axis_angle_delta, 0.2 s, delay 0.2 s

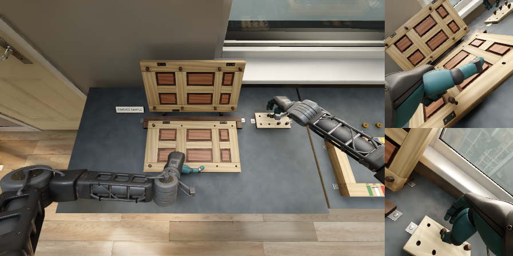R 580 -384 68, 0 0 -100, 100 0 0, 26, tips 15 26 124, 24 68 126, 7 68 125, -10 40 66. L 326 52 63, 1 0 -100, -99 13 -1, 0, tips 109 -41 66, 20 -42 64, 6 -40 64, -10 -38 58. Base. Head 0 69. Camera 216 0 785, 36 0 -93, 0 -100 0

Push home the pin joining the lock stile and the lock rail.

right position: 0.3 -0.5 -2.9; rotation: -0.64 -0.75 -0.17 0.1; gripper: 2.6; thumb: 0.0 0.0 0.0; index: 0.0 0.1 0.0; middle: 0.0 0.0 0.0; ring: 0.0 0.0 0.0
left position: -0.1 0.1 0.0; rotation: 0.78 0.24 -0.58 0.2; thumb: 0.0 0.0 0.0; index: 0.0 0.1 0.0; middle: 0.0 0.0 0.0; ring: 0.0 0.0 0.0
base: 0.0 0.0 0.0
head: 0.1 0.0
